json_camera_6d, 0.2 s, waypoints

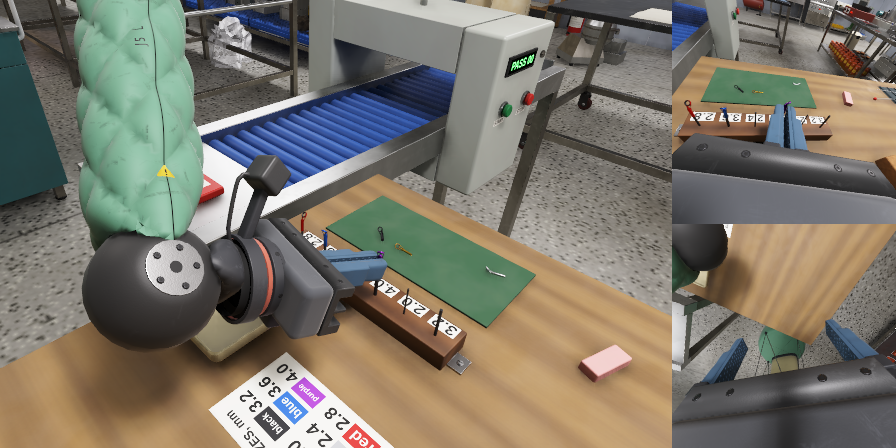R -274 23 205, -5 81 58, -8 58 -81, 110. L 33 41 454, 76 -1 65, 57 50 -65, 4. Camera 365, 4 -81 -58
{"right": {"position": [-0.274, 0.023, 0.205], "rotation": [0.996, 0.083, -0.036, -0.078, 0.580, -0.811], "gripper": 0.110}, "left": {"position": [0.033, 0.041, 0.454], "rotation": [0.323, -0.865, -0.384, 0.568, 0.502, -0.652], "gripper": 0.004}}

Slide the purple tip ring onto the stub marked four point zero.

{"right": {"position": [-0.274, 0.023, 0.205], "rotation": [0.996, 0.083, -0.035, -0.077, 0.581, -0.810], "gripper": 0.110}, "left": {"position": [0.034, 0.044, 0.455], "rotation": [0.323, -0.865, -0.384, 0.567, 0.502, -0.653], "gripper": 0.000}}
